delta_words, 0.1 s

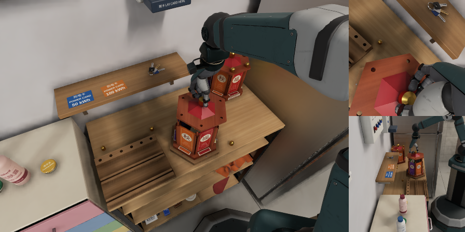R 93 481 412, 24 85 -47, -38 53 76, 15, tips 18 45 123, 24 74 98, 4 75 104. Base. Camera 730, -1 80 60, 100 1 0

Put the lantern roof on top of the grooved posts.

R left 9 down 3 near 3 ccw 1 close 14t501516493i499497500m500498500 B500500500
